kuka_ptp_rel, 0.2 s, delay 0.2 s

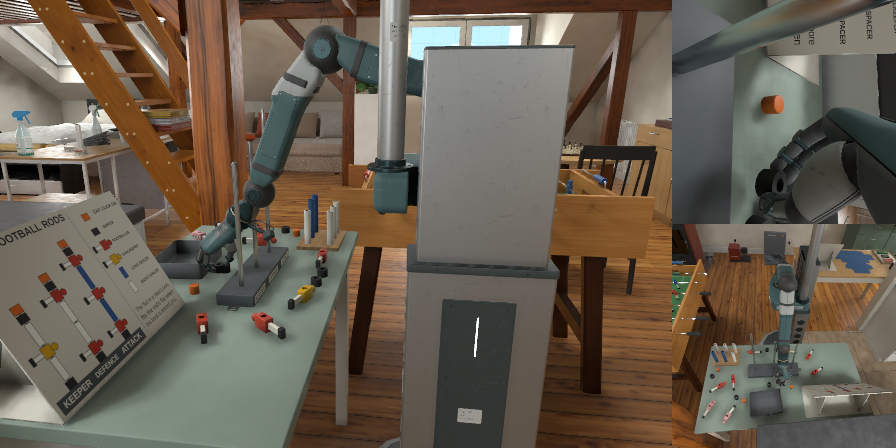R joints -87 63 95 -18 -51, 113 609 43, 48 19 -86, -57 81 -14, 21, tips 15 28 124, 21 64 126, 4 63 125. Torso joints 696. Base. Camera -1024 140 504, 95 14 -28, 14 -99 0

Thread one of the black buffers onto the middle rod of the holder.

PTP_REL {A1 0.03, A2 -4.13, A3 2.01, A4 2.12, A5 -0.02}
GRIP(5.1)
